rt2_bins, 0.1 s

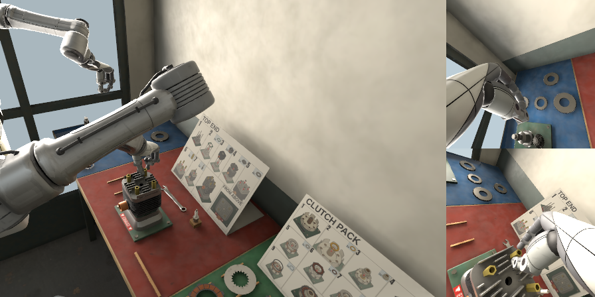R 490 45 1046, 0 0 -100, 83 55 0, 8, tips 16 33 134, 16 68 135, 7 47 80, -11 43 71. L 504 440 1169, 0 0 -100, -87 -50 0, 0, tips 19 -44 122, 20 -57 124, 7 -47 74, -11 -45 65. Base. Camera 155 -748 1757, 53 62 -58, 80 -59 11

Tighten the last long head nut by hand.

0 128 128 128 128 128 127 237 128 128 128 128 127 128 128 128 128 128 128 128 128 128 128 128 128 128 255 128 128 128 128 128 128 128 128 128 128 128 128 128 128 128
